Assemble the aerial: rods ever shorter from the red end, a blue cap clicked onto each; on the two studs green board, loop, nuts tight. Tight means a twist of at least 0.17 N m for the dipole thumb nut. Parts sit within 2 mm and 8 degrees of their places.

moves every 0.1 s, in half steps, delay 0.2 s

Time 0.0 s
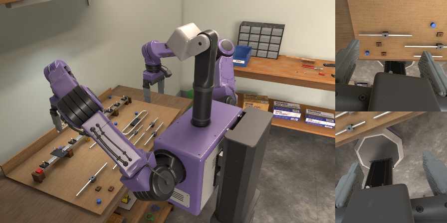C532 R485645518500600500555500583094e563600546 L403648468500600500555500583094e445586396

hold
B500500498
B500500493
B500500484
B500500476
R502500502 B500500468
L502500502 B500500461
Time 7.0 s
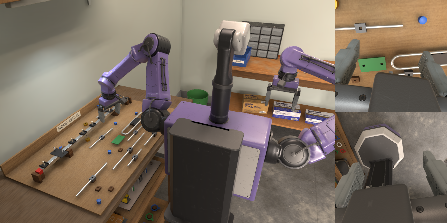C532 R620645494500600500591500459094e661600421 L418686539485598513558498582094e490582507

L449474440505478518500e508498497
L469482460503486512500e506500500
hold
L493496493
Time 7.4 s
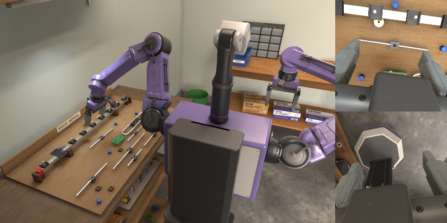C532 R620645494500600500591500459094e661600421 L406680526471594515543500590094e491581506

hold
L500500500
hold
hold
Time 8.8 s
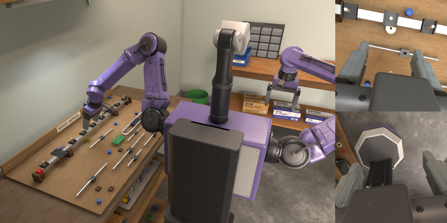C532 R620645494500600500591500460094e661600421 L403687522469594513540500592054e484582507

hold
hold
hold
hold
L496512500
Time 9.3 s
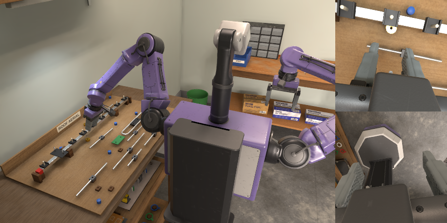C532 R620645494500600500591500459094e661600421 L403689522469594513540500592039e483582507

L490528503
L483550507e449516510
L477568510e431522512
L473578512e418528509
L473580510502500500500e414530503
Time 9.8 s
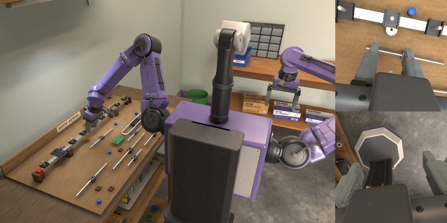C532 R620645494500600500591500460094e661600421 L402694523469594513540500592039e476584509

L475572510e422530500
L479560508e436528497
L487542507e454520496
L490526505
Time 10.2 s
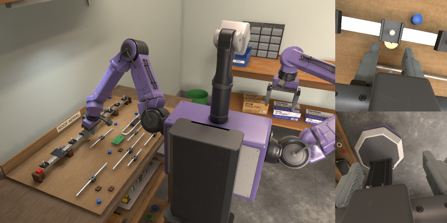C532 R620645494500600500591500460094e661600421 L397707525469594514540500592039e463589509

L496512502
hold
hold
hold
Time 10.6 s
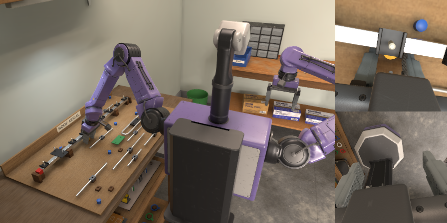C532 R620645494500600500591500459094e661600421 L395712526469594514540500592039e459591509

L500500500500500500461
hold
hold
hold
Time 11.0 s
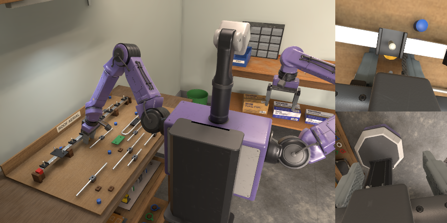C532 R620645494500600500591500459094e661600421 L395712526469594514540500592024e459591509

L502498498
L504494494
L509486487
L513476481
L520464478500494500500
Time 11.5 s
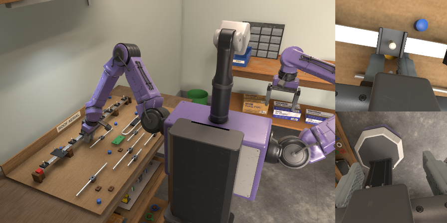C532 R620645494500600500591500460094e661600421 L396712525469594514540499592023e459590508

L528456478500482500500
L536460479498468500500
L543470481498460500500
L545482480498456500500
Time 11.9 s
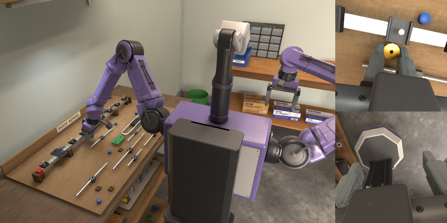C532 R620644493500600500591500460094e661600421 L399706522468594513535499594023e468586509

L545490480500456500500
L546496478500454498500
L546498478500454498500
L547500480500454500500
